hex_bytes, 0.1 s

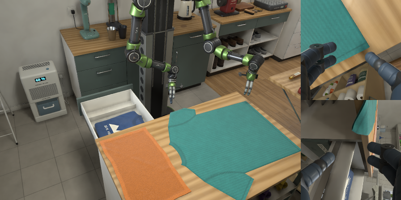R 182 1105 1410, -5 31 -95, -1 -95 -31, 50, tips 0 -34 145, 12 33 147, -12 33 147. L 694 1000 1380, -9 96 -26, 30 27 91, 44, tips 0 31 145, 12 -30 147, -12 -30 147. Base. Camera 1901, 1 62 78, 100 -2 0

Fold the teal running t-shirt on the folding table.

800800800800800800995800800800800800800800800800800800800800800800A7480080080080080080080080080086D7E9800
